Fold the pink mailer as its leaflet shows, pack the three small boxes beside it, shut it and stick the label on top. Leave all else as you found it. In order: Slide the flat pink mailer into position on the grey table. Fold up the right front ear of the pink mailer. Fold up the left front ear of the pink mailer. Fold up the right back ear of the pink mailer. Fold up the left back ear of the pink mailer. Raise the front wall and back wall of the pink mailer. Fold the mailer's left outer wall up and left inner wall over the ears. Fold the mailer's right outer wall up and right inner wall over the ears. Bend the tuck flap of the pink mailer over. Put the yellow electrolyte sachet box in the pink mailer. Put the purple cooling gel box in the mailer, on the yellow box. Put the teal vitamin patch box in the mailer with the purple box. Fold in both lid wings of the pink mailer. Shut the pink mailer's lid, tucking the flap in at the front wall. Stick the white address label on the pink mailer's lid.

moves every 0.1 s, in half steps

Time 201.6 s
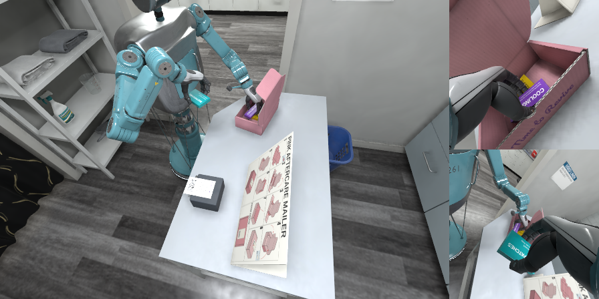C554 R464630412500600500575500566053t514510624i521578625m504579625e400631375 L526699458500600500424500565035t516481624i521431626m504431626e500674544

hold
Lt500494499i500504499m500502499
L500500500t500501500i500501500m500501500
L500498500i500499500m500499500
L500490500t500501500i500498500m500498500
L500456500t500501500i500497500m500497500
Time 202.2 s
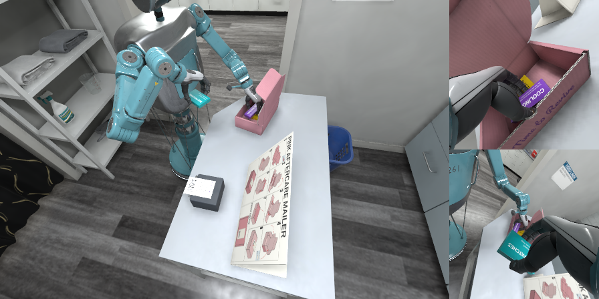C554 R464630412500600500575500566053t514510624i521578625m504579625e400631375 L526698458500600500424500565039t516483624i521429626m504429626e500674544

L500418500t500502500i500497500m500497500e528472480
R495500503 L502402503t500508500i500490500m500490500e536466478
R488504510500498500500 L507410515499500498500i500489500m500489500
R466510533500494500500 L520436547497500495500t500504500
R451518557500490500500 L533462579492500491500
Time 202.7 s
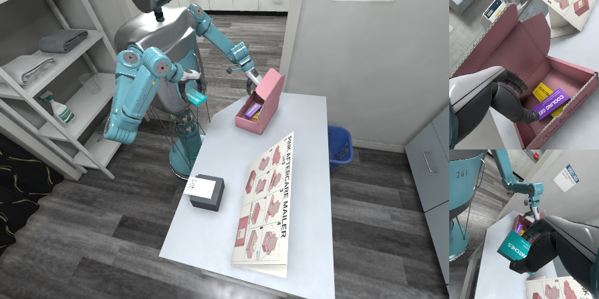C554 R459632416500600499573500569053t514510624i521578625m504579625e398631374 L529676465503600497424504565057t515490625i521418626m504418626e507667542

R473536576500488500500t501513499 L538472594491500489500
R509554582500488500500 L540470593490500488500
R542562578501488502500 L542468589490502488500
R556562571503488501500 L540468590490500488500
R566558567502488499500 L539470591489500486500
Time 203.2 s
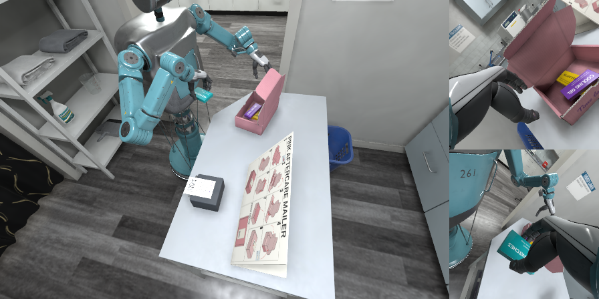C554 R464645435500600500565500576053t514510624i521578625m504579625e407639378 L539669487513598488426518564057t515489625i521417626m504417626e507666569

R572558561500490500500 L538476594488500484500
R579556554500492500500 L541486595485500484500
R583556549499492498500 L539498591485500484500
R585554545501492497500 L532526581487500482500
R589554543501492497500 L527548566488500484500
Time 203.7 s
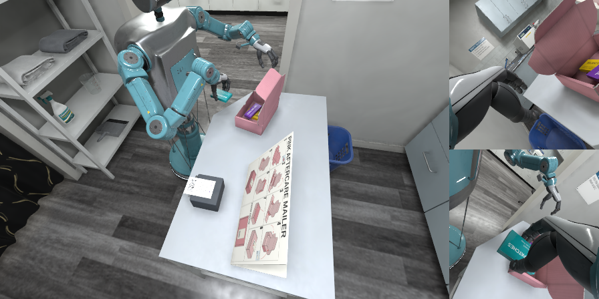C554 R485660450500600500559500581053t514510624i521578625m504579625e427649389 L550667511528593475430537561057t515489625i521417626m504417626e493659600

R593552538500492500500 L517538539492500491500
R596550532499494498500
R600548524499494498500
R603544520501494497500
R604540515501494497500
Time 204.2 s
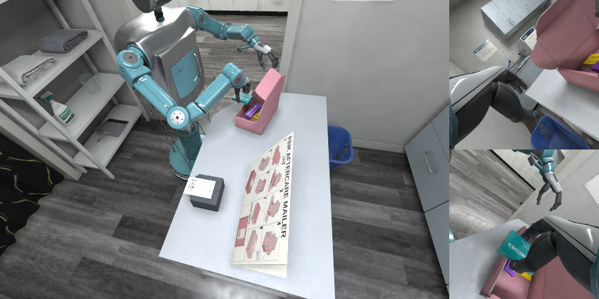C554 R513674459499600500552500585053t514510624i521578625m504579625e443651403 L552672516532591472432542560057t515489625i521417626m504417626e486659605

R598536509499496498500t502513499
R563520503499498498500
hold
R504500495
hold
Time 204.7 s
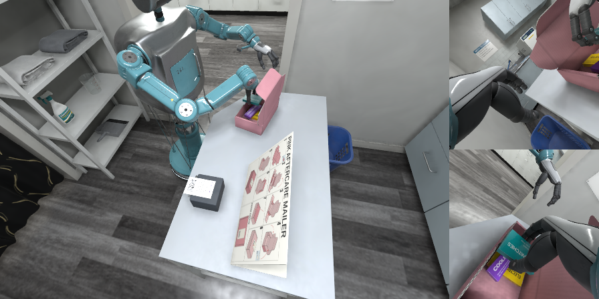C554 R524678460500600500551500586053t516510624i521578625m504579625e451649411 L552672516532591472432542560057t515489625i521417626m504417626e487659605

hold
R498534497500498500500
R494566494500496500500
R497572495
R499558498
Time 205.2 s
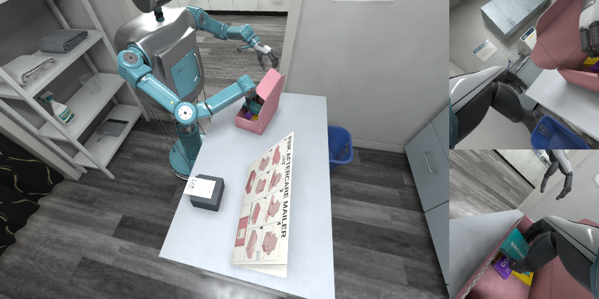C554 R523689459500600500549500587053t516510624i521578625m504578625e449653412 L552672516532591472432542560057t515489625i521417626m504417626e487659605

R500542500
R500530500
hold
R498508501
hold
